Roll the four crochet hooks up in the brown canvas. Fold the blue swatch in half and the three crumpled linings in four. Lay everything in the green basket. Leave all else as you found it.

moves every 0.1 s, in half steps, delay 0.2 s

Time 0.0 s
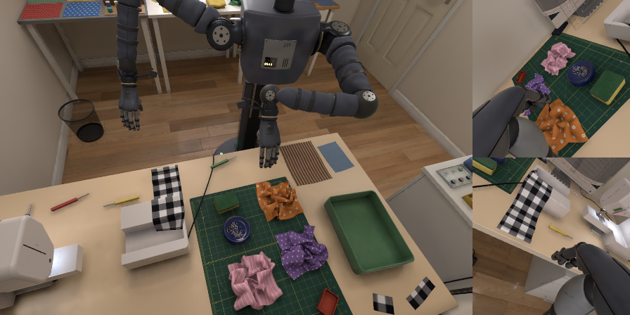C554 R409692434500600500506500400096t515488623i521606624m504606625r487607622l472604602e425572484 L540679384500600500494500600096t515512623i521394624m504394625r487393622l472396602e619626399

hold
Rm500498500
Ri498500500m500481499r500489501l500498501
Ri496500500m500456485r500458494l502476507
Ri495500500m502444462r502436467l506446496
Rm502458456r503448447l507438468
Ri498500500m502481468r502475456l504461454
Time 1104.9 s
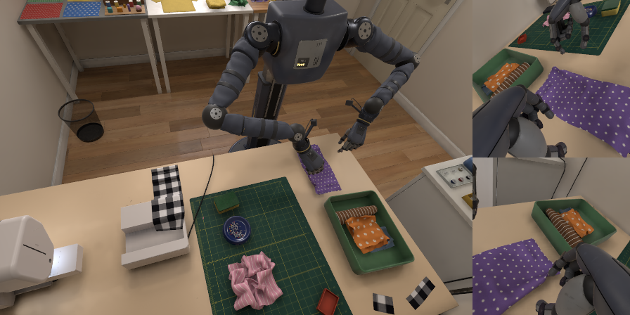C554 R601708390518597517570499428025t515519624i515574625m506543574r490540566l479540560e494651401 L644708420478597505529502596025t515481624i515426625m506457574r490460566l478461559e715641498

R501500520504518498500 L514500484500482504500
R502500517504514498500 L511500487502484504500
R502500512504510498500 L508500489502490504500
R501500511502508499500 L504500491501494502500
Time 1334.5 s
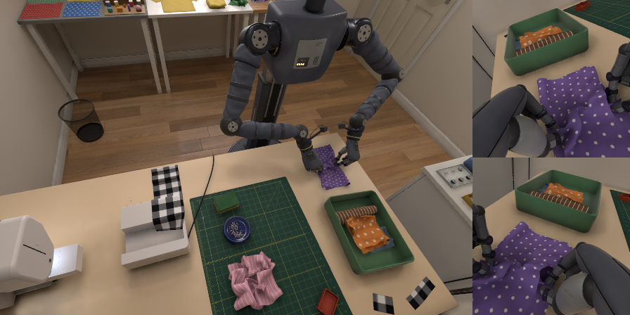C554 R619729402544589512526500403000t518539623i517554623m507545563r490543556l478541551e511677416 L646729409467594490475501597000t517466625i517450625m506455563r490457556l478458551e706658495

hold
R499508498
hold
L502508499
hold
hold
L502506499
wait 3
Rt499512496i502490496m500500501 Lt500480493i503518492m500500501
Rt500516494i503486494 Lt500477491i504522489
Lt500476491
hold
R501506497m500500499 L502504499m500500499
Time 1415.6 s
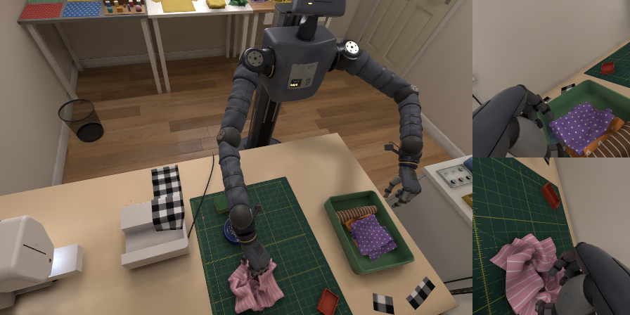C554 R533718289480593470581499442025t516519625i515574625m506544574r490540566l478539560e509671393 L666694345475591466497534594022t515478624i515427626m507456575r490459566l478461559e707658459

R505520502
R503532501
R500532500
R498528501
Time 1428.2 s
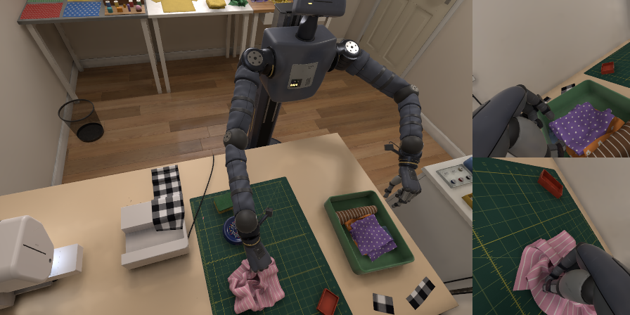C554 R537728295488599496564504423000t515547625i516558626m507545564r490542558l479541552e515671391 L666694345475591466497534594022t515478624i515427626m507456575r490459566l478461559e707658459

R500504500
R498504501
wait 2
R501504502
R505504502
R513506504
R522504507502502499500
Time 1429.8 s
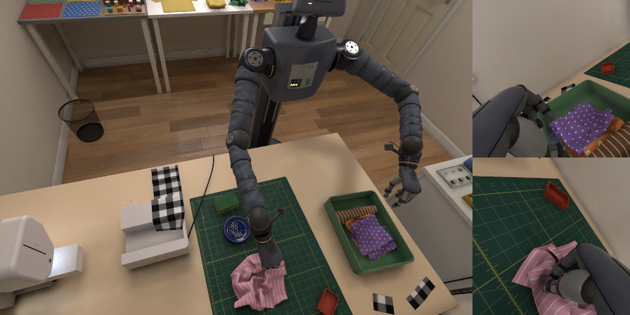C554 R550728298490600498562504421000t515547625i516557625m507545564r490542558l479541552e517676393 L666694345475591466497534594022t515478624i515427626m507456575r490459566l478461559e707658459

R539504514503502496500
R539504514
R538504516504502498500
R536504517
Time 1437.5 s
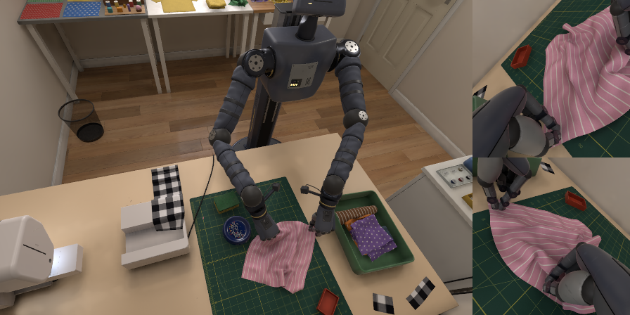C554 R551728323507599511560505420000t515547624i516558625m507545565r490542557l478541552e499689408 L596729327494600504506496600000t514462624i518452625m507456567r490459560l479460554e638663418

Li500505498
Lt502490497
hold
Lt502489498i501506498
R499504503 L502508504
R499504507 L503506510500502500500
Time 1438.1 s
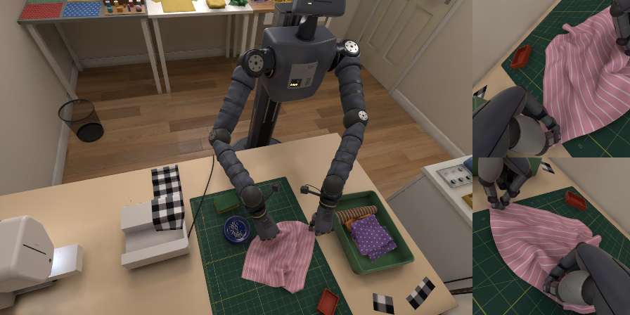C554 R551728324507599511560505420000t515547624i516558625m507545565r490542557l478541552e499689408 L596728327494600504506496600000t514461625i518452625m507455565r490458558l478459552e638663418

R498504510502498499500 L504508516t502489497i500508497
R498504513 L504508521500504500500
R497504515502496499500 L503508523
R496504518 L504508525502504499500
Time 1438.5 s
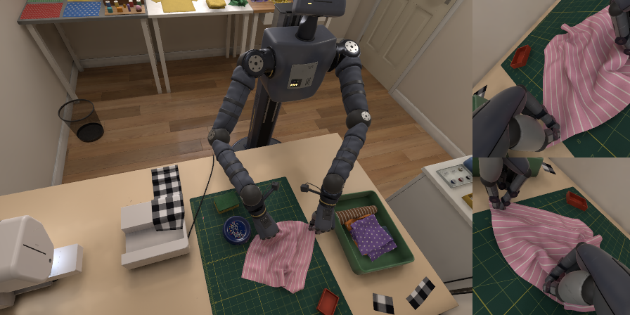C554 R550728325508599511560504420000t515547624i516558625m507545565r490542557l478541552e498690409 L596728329494600504508497600000t513459625i517449625m507455565r490458558l478459552e643664419

R495504521 L503508528502504499500
R496504522502498499500 L504508529502504499500
R496504522502496499500 L503508532503504501500
R495504525502496499500 L502508535503506501500
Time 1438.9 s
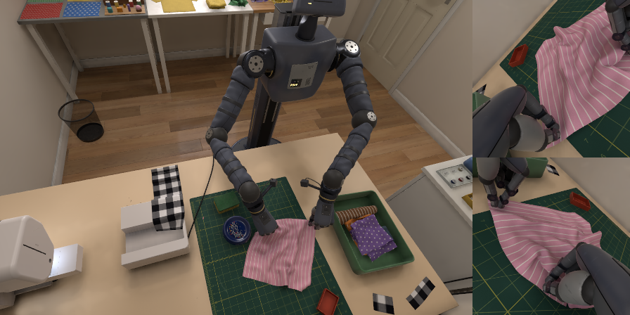C554 R550728329508599512562504422000t515547624i516558625m507545565r490542557l478541552e495691412 L597728334494600504510497599000t513459625i517449625m507455565r490458558l478459552e650665420

R495504525502496499500 L502506535502506499500
R496504527502496499500 L501506536500506500500
R494504528502496499500 L501506536501506502500
R493504531503496501500 L499506537503506501500
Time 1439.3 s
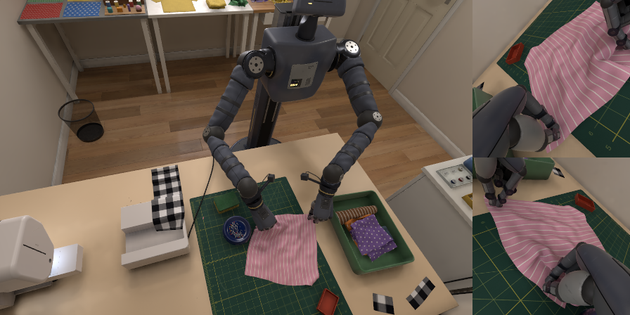C554 R549728334508599512564504423000t515547624i516558625m507545565r490542557l478541552e492691414 L597729340494600504514497599000t513459625i517450625m507455565r490458558l478459552e656666422

R493502531503494501500 L500506538502506499500
R495502530502492499500 L500506538502506499500
R493502531504492498500 L500506538501506502500
R493502531504492498500 L498506539501508502500
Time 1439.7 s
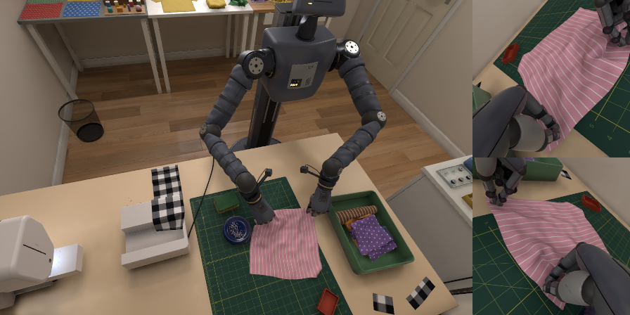C554 R548728341508599513567504426000t515547624i516558625m507545565r490542557l478541552e488692419 L597729349494600504519497598000t513459625i517450625m507455565r490458558l478459552e663668425

R496502531502492499500 L498506539503508501500
R494502532502492499500 L497506538503506501500
R493502531502494499500 L499506537501506502500
R495502530502494499500 L499506537501506502500
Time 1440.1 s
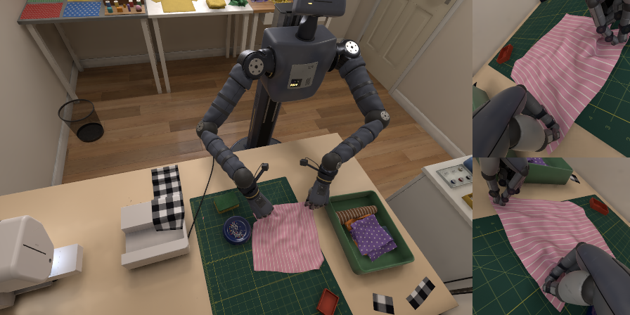C554 R547728348508599515572505430000t515547624i516558625m507545565r490542557l478541552e484692423 L596729356493600505524497597000t513459625i517449625m507455565r490458558l478459552e668669427

R495502530502494499500 L498506535503506501500
R494502528502494499500 L497506533502506499500
R495502525502494499500 L497506533500506500500
R496502522502494499500 L498506530501504502500
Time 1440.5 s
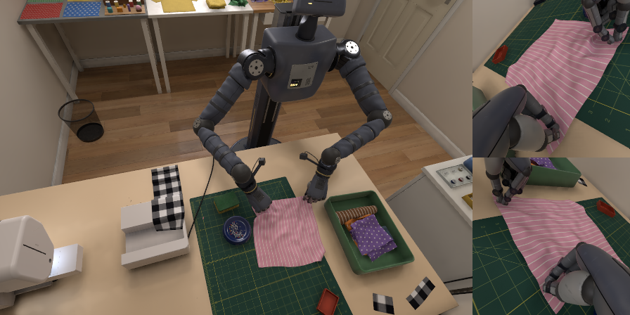C554 R546728354508598516575504433000t515547624i516558625m507545565r490542557l478541552e480692426 L596729363493600506528497596000t513459625i517449625m507455565r490458558l478459552e672670430

R498502522502496499500 L498506526503504501500
R497502520502496499500 L499506523
R498502514 L499506519500502500500
hold
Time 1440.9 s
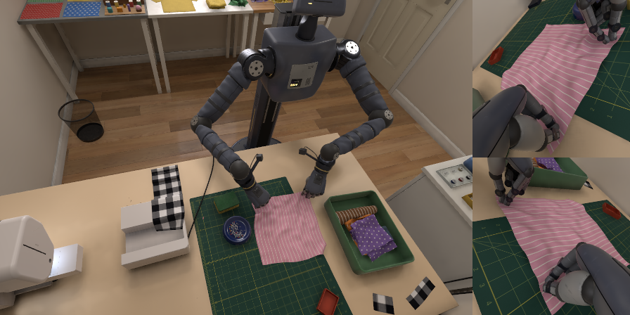C554 R545728358508598517577504436000t515547624i516558625m507545565r490542557l478541552e477691429 L595729369493600506531497595000t513459625i517449625m507455565r490458558l478459552e675671431

hold
hold
R498502501 L502506504
R499502507500498500500 L503506510502502499500
R502504512 L504506516502504499500
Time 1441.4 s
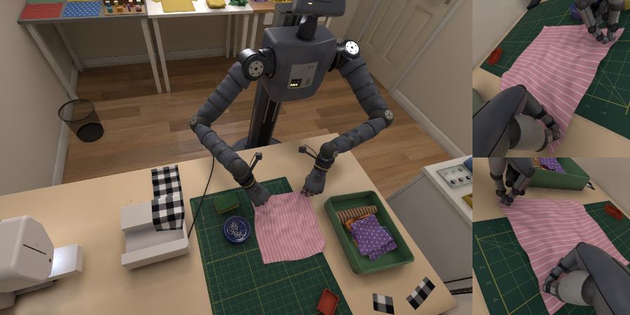C554 R545728359509598517577504436000t515547624i516558625m507545565r490542557l478541552e477691430 L595729370493600505531497595000t513459625i517449625m507455565r490458558l478459552e675671432

R503502519502496499500 L504506521501504502500
R504502521502496499500 L505506522501506502500
R502502521500496500500 L506506524500506500500
R502502521500496500500 L505506527500506500500
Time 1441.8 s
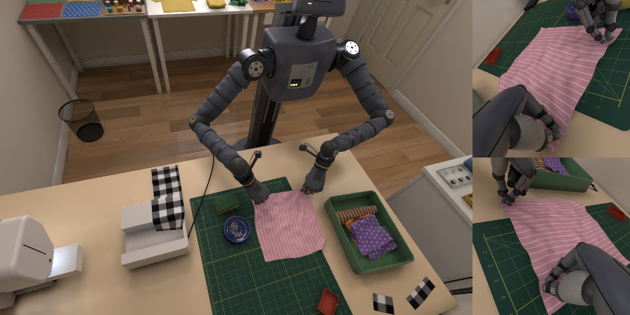C554 R545728363509598517579504438000t515547624i516558625m507545565r490542557l478541552e475691431 L596729373492600506534497594000t513459625i517450625m507455565r490458558l478459552e678671433

R501502524500494500500 L504506529502506499500
R502500526500494500500 L504506529502506499500
R500500527502494499500 L502506530500508500500
R501500529502494499500 L503506532501508502500
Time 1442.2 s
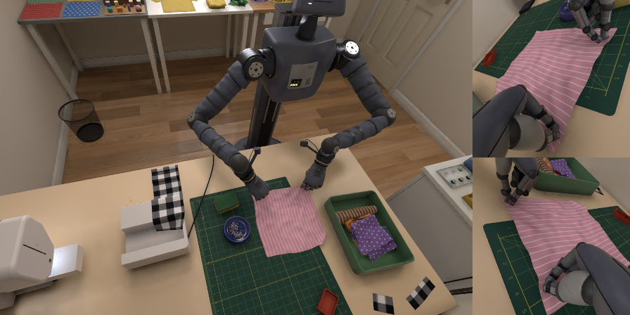C554 R546728368508598517581504442000t515547624i516558625m507545565r490542557l478541552e473690434 L596729378493600506538497592000t513459625i517450625m507455565r490458558l478459552e681671436

R500500530500494500500 L502506535503508501500
R497500529500494500500 L501506536502508499500
R495500530500494500500 L498506535500508500500
R493500531500492500500 L496504536501508502500
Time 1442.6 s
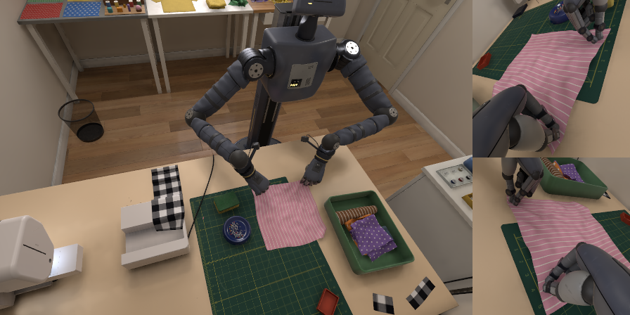C554 R545728374507598518584504445000t515547624i516558625m507545565r490542557l478541552e470689437 L597729385493600507544497590000t513458625i517449625m507455565r490458558l478459552e684672438

R494500532502492499500 L495504539503510501500
R494502532502492499500 L495504539503510501500
R492502533502492499500 L493504538501510502500
R491502534502490499500 L493504538501510502500
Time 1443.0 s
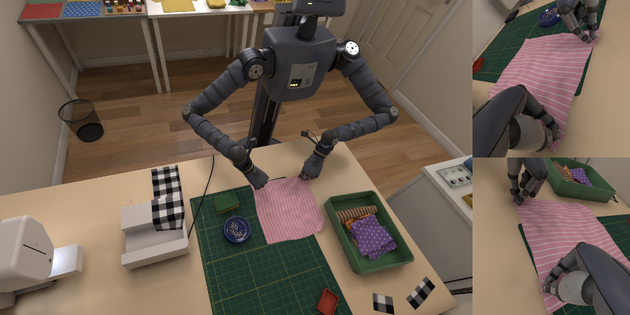C554 R544728381507598519587503450000t515547624i516558625m507545565r490542557l478541552e467687441 L596729392493599508550497587000t512459625i517450625m507455565r490458558l478459552e686672440

R491500534502490499500 L493504539503510501500
R492500533502492499500 L493504539503510501500
R492500533502492499500 L493504538500510500500
R492500531502492499500 L493502538500510500500
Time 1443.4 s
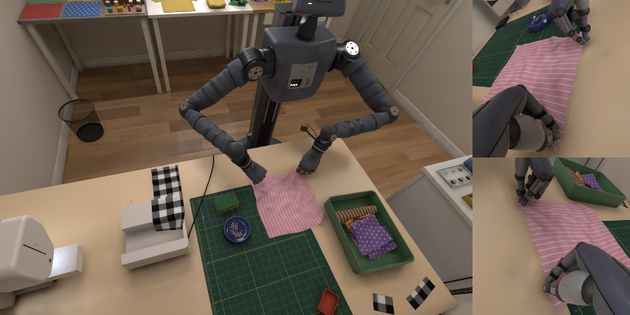C554 R542728388506598520590503456000t515547624i516558625m507545565r490542557l478541552e463683445 L594729400492599509556497583000t512459625i517449625m507455565r490458558l478459552e688673443

R492500531502490499500 L493502538501510502500
R492500531502490499500t501504498 L492502536501510502500
R492502531502492499500t501501499i501496499m500500501r500500501l501500501 L491502534503508501500
R492504531500492500500t500501499r500500502 L491502534503508501500
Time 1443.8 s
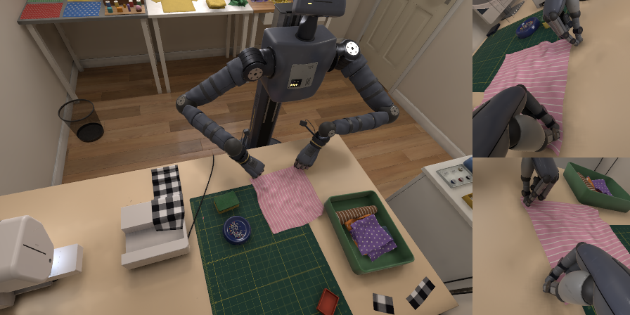C554 R541728395506598521592503461000t515547624i516558625m507545565r490542557l478541552e461681448 L593729406492599509561498579000t513459625i517450625m507455565r490458558l478459552e689674444

R492506531500492500500t500501498m500499502r500499502l501499502 L492502531501508502500
R493504531502492499500i500497499 L493502531501508502500
R492502529502492499500m500500502r500499501 L492502529500508500500
R491500527502492499500r500500501 L493502526500508500500
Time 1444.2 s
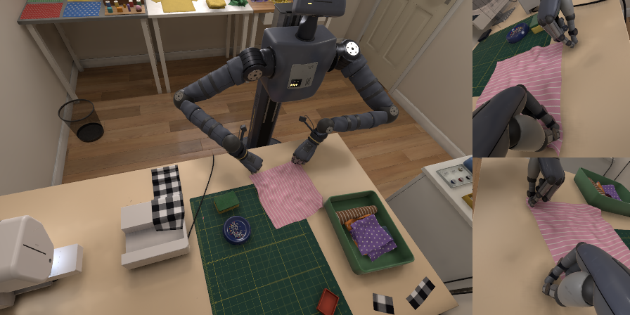C554 R539729402505597522595503468000t515545624i516557625m507544567r490541559l479540554e457677452 L591729414492599510566498575000t513459625i517449625m507455565r490458558l478459552e689675446

R492500524502492499500 L493502526501508502500
R493500522502494499500 L493502526501506502500
R495500521501494502500t500504500i500497499 L494502523501506502500
R495500521501494502500 L495502521500506500500
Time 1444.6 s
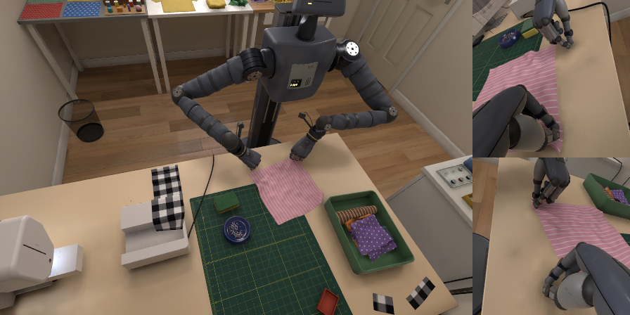C554 R537729407504597523596502473000t515544623i516556625m507544568r490541560l479540554e455674455 L589729420492599511570498571000t512459625i517449625m507455565r490458558l478459552e690676447

R494500519502494499500 L496502518500506500500
R496500513 L495504516
R497500508500498500500
Rt501505498i501495498 L500504504
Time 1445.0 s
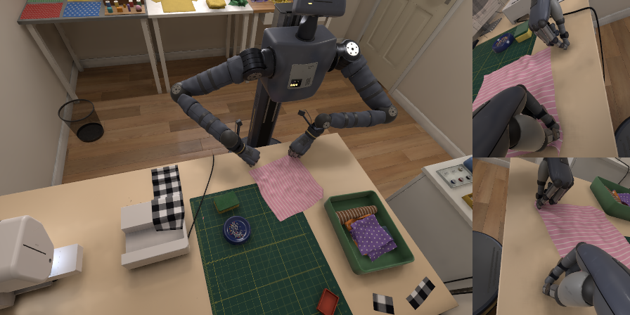C554 R536729411504597524597502476000t515545624i516557625m507544568r490541560l479540554e454672457 L588729423492599511573498568000t512459625i517449625m507455565r490458558l478459552e690677447

Rt501506498i501494498m500500499r500500499
Rm500500498r500501498l500501499
Rm500500497l500501498
R500498500r500501498 L502502499
R500490500e500492500 L502494499e500488500
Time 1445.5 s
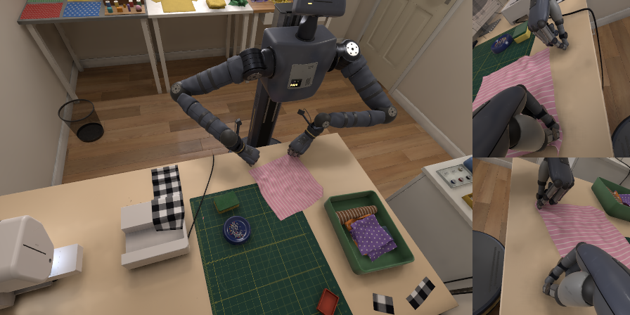C554 R536729412503597523597502477000t515545624i516556625m507545566r490542559l479541553e454672457 L588729424492599511573498568000t512458625i517449625m507455565r490458558l478459552e690677447

R500476500t501502499i501497499e500476500 L502478499e500474500
R501460502m500500501r500499501l500500501e500462500 L500460500500500500500e500460500
R501450502i500498499m500500502e499454498 L500448500e501454497
R500450500r500499502l500499502e499454498 L500450500e501454497
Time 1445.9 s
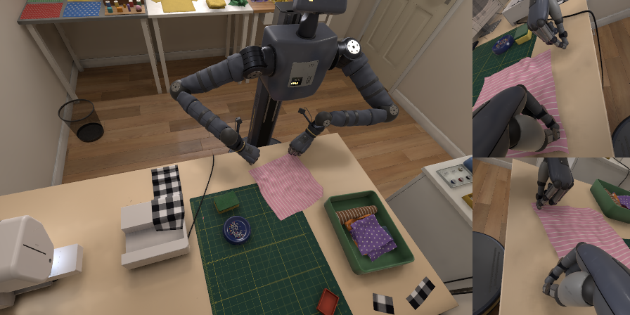C554 R536725411503597523597502477000t515545624i516556625m507544565r490542558l479541552e454670457 L588725424492599511573498568000t513459625i517449625m507455565r490458558l478459552e690674447

R500454500e499456498 L500454500t503493498i501505498l500500501e500456500
R500456500m499499501e500458500 L500456500m500501502r500500502l501501502e500458500
R500458500e500460500 L500458500t503492498i501506498m500501503r500501502e500458500
R500462500e500460500 L500460500t502494498i501505498e500460500
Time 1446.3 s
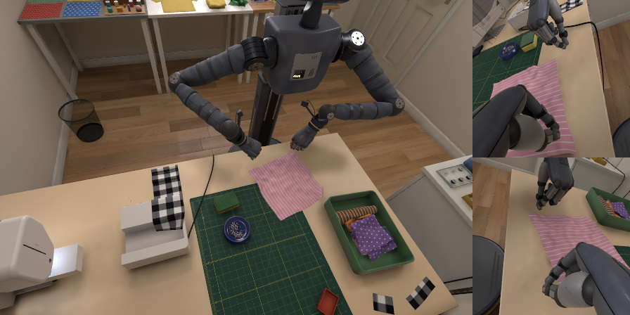C554 R536713412503597523597502477000t515545624i516557625m507544567r490541560l478540554e454658457 L588714424492599511573498568000t513459625i517449626m507455565r490458558l478459553e690662447

R500462500e500460500 L500462500i501506498e500460500
R499466498e502462499 L500466500t502495498i501505498r500500501l500500501e499462503
R500476500e503470501 L500476500e499468503
Rt500503499i500496499 L500490500t502495498e499484503
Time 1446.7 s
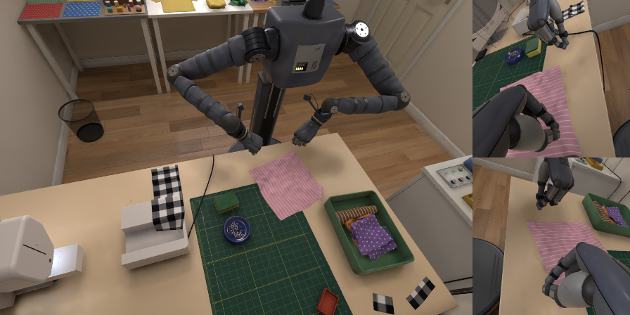C554 R536706412503597523597502477000t515545624i516557625m506544568r490541560l478540554e454651457 L588706424492599511573498568000t513458625i517448626m507456568r490459560l479460554e690656447

hold
hold
Ri500497499 Lt502496499i501504499
R500498500
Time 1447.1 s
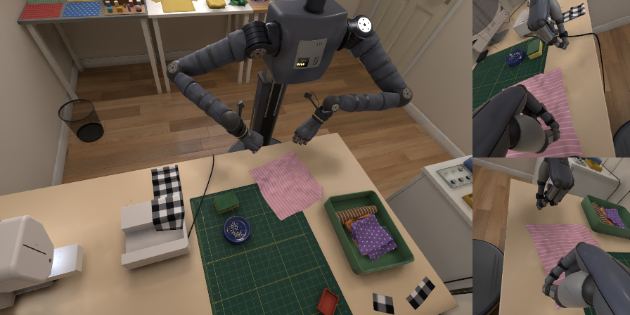C554 R536704412503597523597502477000t515545624i516557625m506543568r490541560l478540554e454647457 L588704424492599512573498568000t513459624i517448625m507456568r490459561l479460555e690652447

R502498499t500501499i500498499r500500501 Lt502497499i501503499
R504498491500498500500t500494500i500503500m500500502r500500502l501500502 L499500498500502500500t501504500i499496501m500500502r500500501l500501501
R507500483498496501500t500483501i499511501m500501504r500498503l500500503 L498500496t501515500i498484501m500500505r500501503l500500502
R515500472496496500500t500478501i499515501m500501504r500498504l500500503 L495502494500502500500t501520500i498479500m500500506r500501505l500500503
R522500464495494498500m500501503 L494502492497504499500r500501503
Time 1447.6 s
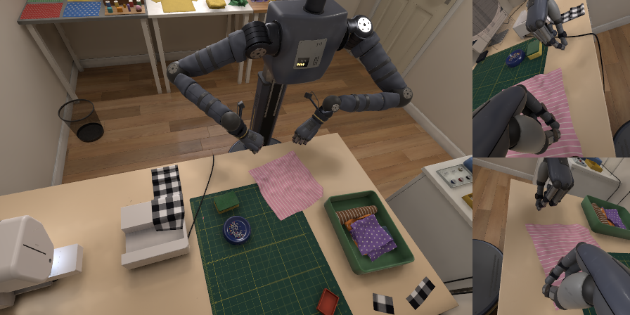C554 R537704410503597523598503478000t515539624i516560625m506544570r490541562l479540556e455648455 L588704423493599511574498567000t514463624i517444627m507456570r490459562l478460556e689652447

R527498457495492498500m500500502l500500502 L493500490497504499500i499491499r500500502
R530500450493490499500r500501501 L492500489497504499500r500500501l500500501
R534500448493490499500i500501500m500499501r500501501l501499502 L489502488498504501500
R537500449493490499500m500499501 L490504489500504500500l500501501
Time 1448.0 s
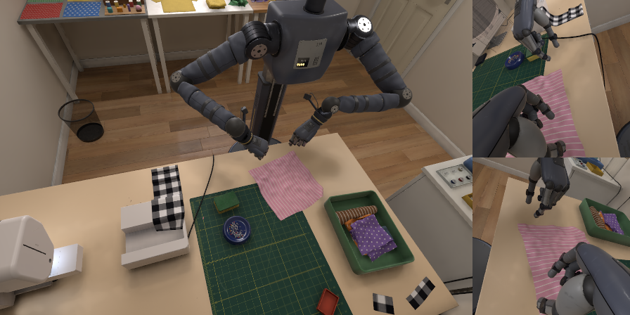C554 R542704400502598519599501484021t515522625i515572626m506544573r490539565l478540559e460655447 L586704421493599510576498565022t515479624i515427626m507456574r490460565l478460558e688651445

R538500451493490499500 L492502489499506498500i500501500
R539500453493492499500 L492502489497506499500t500499500
R540502455493490499500 L492502489497504499500l501500500
R542502455493490499500 L492502489497504499500
